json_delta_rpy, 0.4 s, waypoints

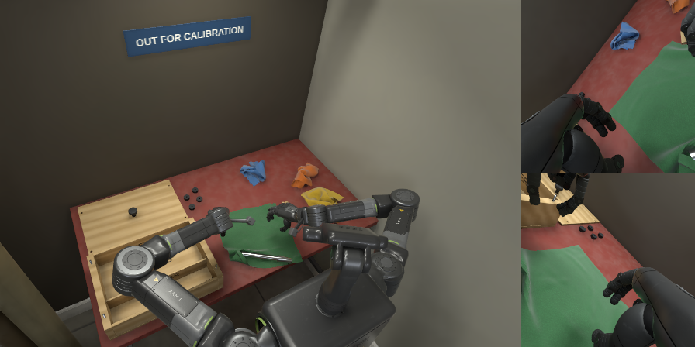R 440 -173 958, 20 6 -98, 93 31 21, 46, tips 15 22 124, 24 84 125, 6 81 125, -10 40 66, -21 39 60. L 499 39 984, 4 0 -100, -90 43 -4, 33, tips 15 -23 125, 24 -71 125, 6 -71 125, -10 -40 66, -22 -39 60. Base. Camera -194 369 2026, 60 -41 -69, -49 -87 9

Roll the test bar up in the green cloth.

{"right": {"position": {"x": 41.0, "y": -55.9, "z": 4.3}, "rotation": {"roll": -2.2, "pitch": 6.4, "yaw": 3.8}, "grip": 0.35, "thumb": {"thumb_x": 0.1, "thumb_y": 2.1, "thumb_z": 0.0}, "index": {"index_x": 0.0, "index_y": -11.9, "index_z": 0.0}, "middle": {"middle_x": 0.0, "middle_y": -10.9, "middle_z": 0.0}, "ring": {"ring_x": 0.0, "ring_y": 0.3, "ring_z": -0.2}, "little": {"little_x": 0.6, "little_y": -0.1, "little_z": 0.6}}, "left": {"position": {"x": -38.2, "y": -39.3, "z": -16.1}, "rotation": {"roll": 0.0, "pitch": 1.6, "yaw": -2.3}, "grip": 0.35, "thumb": {"thumb_x": 0.1, "thumb_y": 0.5, "thumb_z": 0.1}, "index": {"index_x": -0.3, "index_y": -0.2, "index_z": 0.1}, "middle": {"middle_x": 0.0, "middle_y": -0.2, "middle_z": 0.1}, "ring": {"ring_x": -0.1, "ring_y": -0.3, "ring_z": 0.0}, "little": {"little_x": 0.3, "little_y": 0.2, "little_z": 0.1}}, "base": {"forward": -0.1, "left": 0.0, "turn_left": 0.0}}
